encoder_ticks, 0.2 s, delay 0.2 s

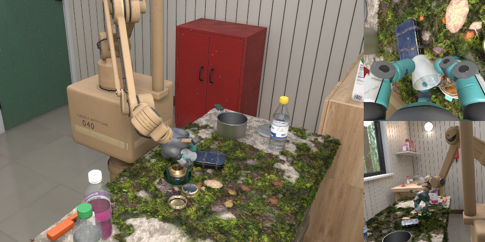R joints -50 55 146 41 99 81, 272 517 886, -60 30 -74, 66 -34 -67, 36, tips 0 -27 119, 24 14 119, -26 15 119. Torso joints 124. Camera 1204 1071 1550, -76 -47 -45, -54 84 2
1474,2677,3712,2519,3173,2967,36,0,-27,119,24,14,119,-26,15,119,124

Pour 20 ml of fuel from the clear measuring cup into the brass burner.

1508,2720,3728,2625,3213,2960,21,0,-23,117,19,11,117,-22,13,117,124
